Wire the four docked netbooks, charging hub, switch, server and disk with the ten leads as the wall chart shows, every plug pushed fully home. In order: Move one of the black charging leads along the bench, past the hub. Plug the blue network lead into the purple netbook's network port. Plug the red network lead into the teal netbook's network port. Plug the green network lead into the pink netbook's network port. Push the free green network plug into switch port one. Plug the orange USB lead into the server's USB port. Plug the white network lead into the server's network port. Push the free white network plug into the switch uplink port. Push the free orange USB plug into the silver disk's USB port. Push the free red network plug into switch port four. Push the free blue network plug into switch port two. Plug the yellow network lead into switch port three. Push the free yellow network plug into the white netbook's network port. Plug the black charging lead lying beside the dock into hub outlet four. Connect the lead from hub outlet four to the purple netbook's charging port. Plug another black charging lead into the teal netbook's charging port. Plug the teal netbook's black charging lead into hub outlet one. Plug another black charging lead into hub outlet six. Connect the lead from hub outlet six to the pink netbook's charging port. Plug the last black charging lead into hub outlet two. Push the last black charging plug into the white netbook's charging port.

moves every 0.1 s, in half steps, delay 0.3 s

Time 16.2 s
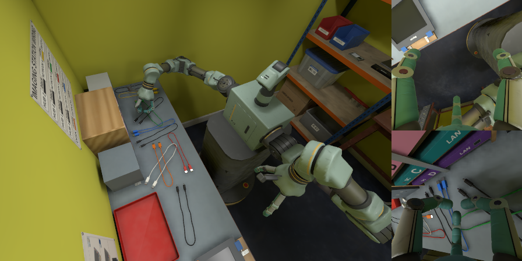C556 R441711422472584453543554572018t500483632i515508632m485508632e498685502 L580650292500600500451500587142t500582647i571459647m429459647e635627267

R498524496
R495550492
R493572487
R491578487
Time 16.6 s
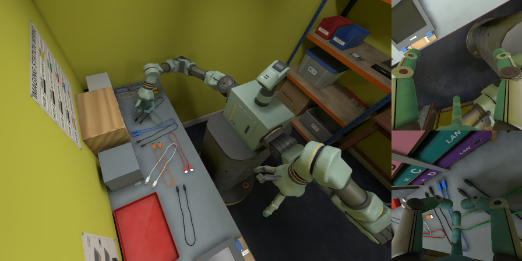C556 R441711421472584453543554572018t500483632i515508632m485508632e498685502 L580650292500600500451500587142t500582647i571459647m429459647e635627267

R493572489
R494562494500500502500
R498548496
R500534498
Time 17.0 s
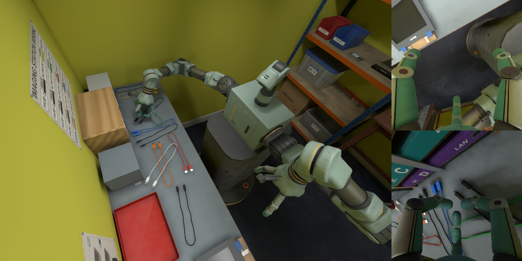C556 R440721420472584453543554572018t500483632i515508632m485508632e498688501 L580650292500600500451500587142t500582647i571459647m429459647e635627267

R502520500
hold
Ri500502501
Rt500504500i497500501m503499500
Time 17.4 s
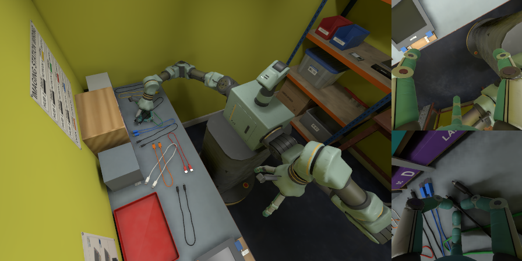C556 R439730419472584453543555572018t500483632i515508632m485508632e499692501 L580650292500600500451500587142t500582647i571459647m429459647e635627267

R502508498t500505500i496500501m504499501
hold
Rt500499500i495499500m505499500
Ri495499500m505498500
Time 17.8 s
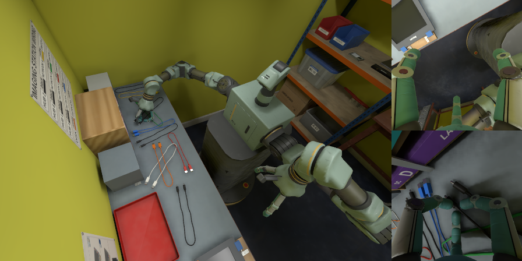C556 R439730419471584454542555572017t500483632i515507631m485507632e499692501 L581650292500600500451500587142t500582647i571459647m429459647e635627267

Ri499501500m505498500
Rt500502499i497500498m502500498
Rt500504498i494498496m504499496 L502498500
hold
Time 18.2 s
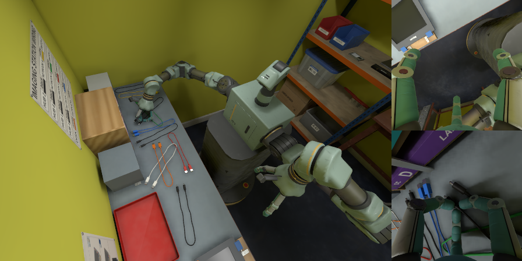C556 R439730419471584454543555572011t500486632i513506633m489506633e499692501 L580650292500600500451500587142t500582647i571459647m429459647e635627267

R504506496t500503499
R504504496
R504502496i495499498
R504500496
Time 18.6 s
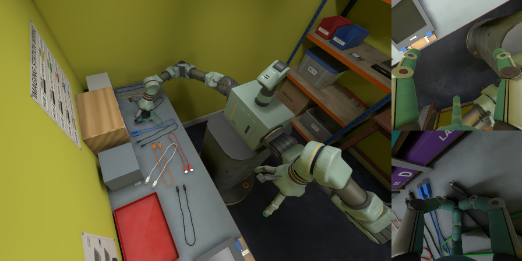C556 R439730419471584454543555572008t500488631i513505632m492505632e499692501 L580650292500600500451500587142t500582647i571459647m429459647e635627267

R504496496
R504492496
R504484496
R502476496i495499498
